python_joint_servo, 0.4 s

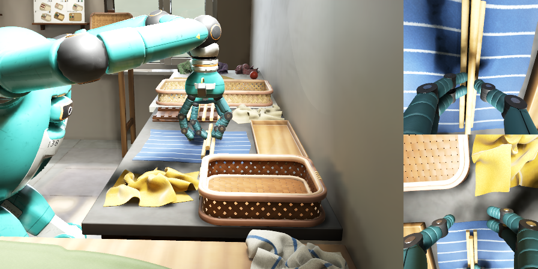R joints 121 69 -74 89 101 -96 -131, 572 -223 96, 0 0 -100, -100 1 0, 49, tips 0 -34 146, 12 33 147, -12 33 147. L joints 136 36 -97 77 -74 76 66, 578 -17 39, 9 0 -100, 100 -1 9, 7, tips 0 12 145, 12 -12 147, -12 -12 146. Torso joints 328. Base. Camera 609 -1269 391, -4 96 -27, 100 4 0
right.servo_j([2.114, 1.204, -1.288, 1.556, 1.755, -1.681, -2.292])
right.gripper.move(0.049)
right.move_thumb(0.000, -0.034, 0.146)
right.move_index(0.012, 0.033, 0.147)
right.move_middle(-0.012, 0.033, 0.147)
left.servo_j([2.371, 0.632, -1.691, 1.345, -1.287, 1.325, 1.155])
left.gripper.move(0.007)
left.move_thumb(0.000, 0.012, 0.145)
left.move_index(0.012, -0.012, 0.147)
left.move_middle(-0.012, -0.012, 0.146)
torso.move(0.328)
base.move(0.000, 0.000, 0.000)

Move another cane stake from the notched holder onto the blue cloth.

right.gripper.move(0.050)
left.servo_j([2.362, 0.630, -1.695, 1.349, -1.296, 1.313, 1.161])
left.gripper.move(0.000)
left.move_thumb(0.000, 0.004, 0.142)
left.move_index(0.012, -0.004, 0.144)
left.move_middle(-0.012, -0.007, 0.144)
